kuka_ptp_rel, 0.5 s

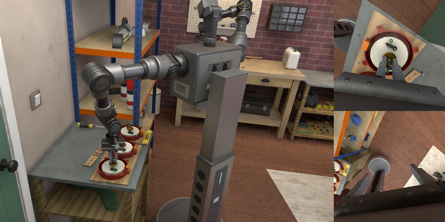R joints -29 137 39 127 -64 31 162, 411 -342 452, 0 0 -100, 0 -100 0, 110. L joints 25 97 -97 123 -21 -25 -111, 126 535 79, 0 0 -100, 49 87 0, 16. Torso joints 921. Base. Camera -910 1109 949, 67 -60 -44, -63 -77 7

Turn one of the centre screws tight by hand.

R: PTP_REL {A1 -0.04, A2 0.06, A3 0.03, A4 -0.03, A5 0.02, A6 0.01, A7 0.04}
L: PTP_REL {A1 -0.97, A2 0.05, A3 0.44, A4 -0.05, A5 0.87, A6 0.08, A7 55.63}
